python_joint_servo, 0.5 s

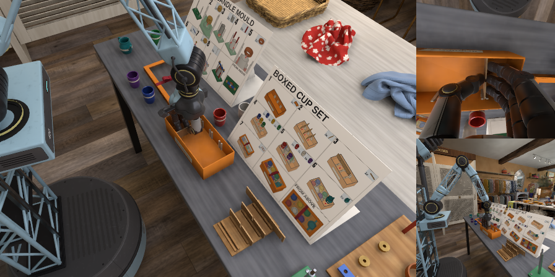R joints 0 32 -10 124 24 29 -134, 575 -53 45, -2 10 -99, -23 97 11, 0, tips 0 -13 176, 30 11 178, 0 11 178, -30 11 178. Torso joints 480. Base. Camera 415 -714 863, 20 57 -80, 94 -33 0
arm.servo_j([0.002, 0.560, -0.180, 2.165, 0.413, 0.500, -2.336])
arm.gripper.move(0.000)
arm.move_thumb(0.000, -0.013, 0.176)
arm.move_index(0.030, 0.011, 0.178)
arm.move_middle(0.000, 0.011, 0.178)
arm.move_ring(-0.030, 0.011, 0.178)
torso.move(0.480)
base.move(0.000, 0.000, 0.000)

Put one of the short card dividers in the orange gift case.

arm.servo_j([0.003, 0.562, -0.179, 2.164, 0.414, 0.499, -2.336])
arm.gripper.move(0.009)
arm.move_thumb(0.000, -0.018, 0.175)
arm.move_index(0.030, 0.015, 0.178)
arm.move_middle(0.000, 0.015, 0.178)
arm.move_ring(-0.030, 0.015, 0.178)
